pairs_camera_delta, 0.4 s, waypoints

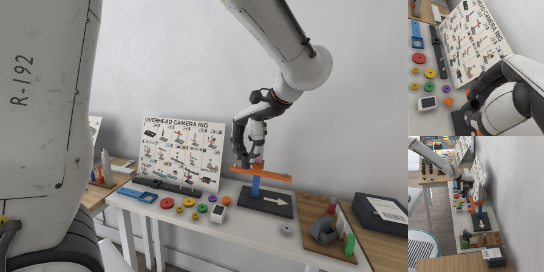R 135 63 576, 1 94 33, -45 -29 85, 18, tips 22 47 176, 34 87 178, 9 86 177, -14 61 80, -31 59 72. Camera 481, 1 -95 -31

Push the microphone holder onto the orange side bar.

position x=-19 y=-17 z=+64 rotation rx=+0.2 ry=-10.1 rz=-3.2 grip=-14 thumb thumb_x=+3 thumb_y=+28 thumb_z=-10 index index_x=-3 index_y=-15 index_z=-5 middle middle_x=-1 middle_y=-13 middle_z=-6 ring ring_x=+0 ring_y=+0 ring_z=+0 little little_x=+1 little_y=+0 little_z=+0
